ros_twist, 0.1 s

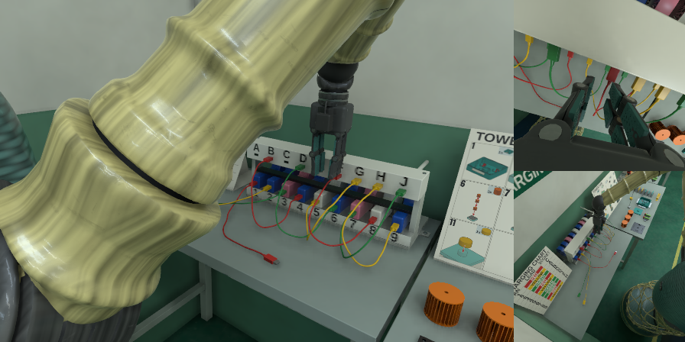R 704 -272 169, 0 0 -100, -11 -99 0, 28. Base. Camera -48 -472 435, 84 42 -34, 46 -89 2

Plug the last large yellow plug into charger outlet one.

twist: {linear: {x: -0.039, y: 0.262, z: 0.012}, angular: {x: 0.00, y: 0.00, z: 1.09}}
gripper: {position: 0.028}
cmd_vel: {linear: {x: 0.000, y: 0.000}, angular: {z: 0.00}}
